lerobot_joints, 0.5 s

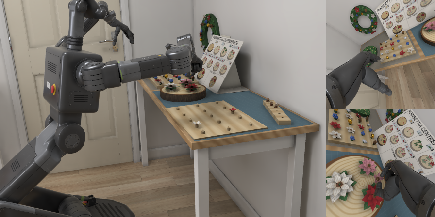R joints 108 22 -87 76 80 -62 25, 653 -30 98, 0 0 -100, 85 53 0, 10, tips 18 29 107, 18 63 109, 6 45 66, -10 41 60, -22 41 53. L joints 117 73 -62 102 85 -98 28, 477 395 264, 0 0 -100, -100 0 0, 96, tips 15 12 123, 21 -106 124, 4 -106 125, -13 -107 122, -28 -104 102. Torso joints 158. Base. Camera -377 -1479 501, 48 82 -30, 85 -52 -5
{"right_j1.pos": 107.8, "right_j2.pos": 22.5, "right_j3.pos": -87.2, "right_j4.pos": 75.6, "right_j5.pos": 79.8, "right_j6.pos": -62.1, "right_j7.pos": 24.8, "right_grip.pos": 10, "right_thumb_x.pos": 17.6, "right_thumb_y.pos": 29.0, "right_thumb_z.pos": 106.8, "right_index_x.pos": 18.1, "right_index_y.pos": 63.2, "right_index_z.pos": 108.5, "right_middle_x.pos": 6.3, "right_middle_y.pos": 44.5, "right_middle_z.pos": 66.1, "right_ring_x.pos": -9.6, "right_ring_y.pos": 41.0, "right_ring_z.pos": 59.5, "right_little_x.pos": -21.6, "right_little_y.pos": 40.9, "right_little_z.pos": 53.2, "left_j1.pos": 116.6, "left_j2.pos": 72.8, "left_j3.pos": -62.1, "left_j4.pos": 102.4, "left_j5.pos": 85.1, "left_j6.pos": -98.0, "left_j7.pos": 27.8, "left_grip.pos": 100, "left_thumb_x.pos": 15.1, "left_thumb_y.pos": 12.0, "left_thumb_z.pos": 123.1, "left_index_x.pos": 21.1, "left_index_y.pos": -105.7, "left_index_z.pos": 124.2, "left_middle_x.pos": 4.0, "left_middle_y.pos": -106.2, "left_middle_z.pos": 125.3, "left_ring_x.pos": -12.5, "left_ring_y.pos": -106.9, "left_ring_z.pos": 121.5, "left_little_x.pos": -28.1, "left_little_y.pos": -104.4, "left_little_z.pos": 102.2, "t1.pos": 157.6, "forward.pos": 0.0, "left.pos": 0.0, "turn_left.pos": 0.0}

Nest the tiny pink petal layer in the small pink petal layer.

{"right_j1.pos": 106.6, "right_j2.pos": 11.6, "right_j3.pos": -84.4, "right_j4.pos": 61.0, "right_j5.pos": 83.0, "right_j6.pos": -61.5, "right_j7.pos": 13.7, "right_grip.pos": 6, "right_thumb_x.pos": 17.5, "right_thumb_y.pos": 30.1, "right_thumb_z.pos": 105.4, "right_index_x.pos": 18.8, "right_index_y.pos": 58.9, "right_index_z.pos": 106.3, "right_middle_x.pos": 6.3, "right_middle_y.pos": 44.6, "right_middle_z.pos": 66.0, "right_ring_x.pos": -9.6, "right_ring_y.pos": 41.1, "right_ring_z.pos": 59.5, "right_little_x.pos": -21.3, "right_little_y.pos": 40.9, "right_little_z.pos": 53.0, "left_j1.pos": 116.7, "left_j2.pos": 72.7, "left_j3.pos": -62.1, "left_j4.pos": 102.5, "left_j5.pos": 85.2, "left_j6.pos": -98.1, "left_j7.pos": 28.0, "left_grip.pos": 100, "left_thumb_x.pos": 15.1, "left_thumb_y.pos": 12.0, "left_thumb_z.pos": 123.1, "left_index_x.pos": 21.1, "left_index_y.pos": -105.7, "left_index_z.pos": 124.2, "left_middle_x.pos": 4.0, "left_middle_y.pos": -106.2, "left_middle_z.pos": 125.3, "left_ring_x.pos": -12.5, "left_ring_y.pos": -106.9, "left_ring_z.pos": 121.5, "left_little_x.pos": -28.1, "left_little_y.pos": -104.4, "left_little_z.pos": 102.2, "t1.pos": 157.6, "forward.pos": 0.1, "left.pos": -0.1, "turn_left.pos": 0.0}
